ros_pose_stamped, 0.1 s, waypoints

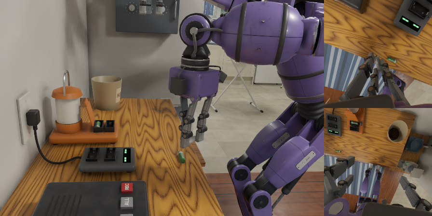R 575 7 379, 0 0 -100, 0 -100 0, 128. L 498 445 108, 0 0 -100, 60 -80 0, 12. Camera 644 1056 386, -12 -94 -32, -99 11 5
right_pose: {position: {x: 0.5752, y: 0.0074, z: 0.3791}, orientation: {x: -1.000, y: 0.000, z: -0.001, w: 0.001}}
right_gripper: {position: 0.1279}
left_pose: {position: {x: 0.4979, y: 0.4447, z: 0.1079}, orientation: {x: 0.948, y: 0.317, z: -0.001, w: 0.001}}
left_gripper: {position: 0.0124}

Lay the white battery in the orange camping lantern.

right_pose: {position: {x: 0.5750, y: 0.0075, z: 0.4102}, orientation: {x: -1.000, y: 0.000, z: 0.000, w: 0.000}}
right_gripper: {position: 0.1280}
left_pose: {position: {x: 0.4977, y: 0.4445, z: 0.1069}, orientation: {x: 0.947, y: 0.320, z: -0.001, w: 0.001}}
left_gripper: {position: 0.0000}
